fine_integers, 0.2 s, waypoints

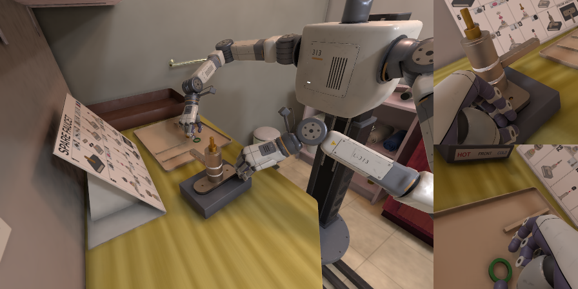R 490 -307 876, -11 13 -98, 78 63 0, 24, tips 17 19 106, 17 74 107, 6 43 74, -9 40 66, -21 39 59. L 482 20 912, 15 -43 -89, -94 21 -26, 5, tips 15 -37 124, 21 -57 125, 4 -57 126, -13 -57 121, -28 -59 109. Base. Camera 781 407 1314, -40 -74 -54, -86 51 -6
49026,-30735,87583,-12819,-26919,-1103,2414,1669,1947,10618,1667,7383,10721,582,4338,7400,-949,4029,6568,-2096,3908,5940,48207,1984,91202,17649,-23248,6742,457,1501,-3721,12412,2076,-5687,12546,406,-5668,12555,-1265,-5748,12134,-2784,-5945,10920,0,0,0

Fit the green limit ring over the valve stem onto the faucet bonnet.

49044,-30679,87568,-12828,-26906,-1097,2454,1658,1933,10646,1652,7443,10771,596,4320,7489,-969,4027,6486,-2095,3911,5966,48096,2095,90661,17652,-23120,6589,484,1505,-3725,12480,2070,-5726,12580,407,-5717,12577,-1241,-5408,12075,-2779,-5941,10922,-1,65,2
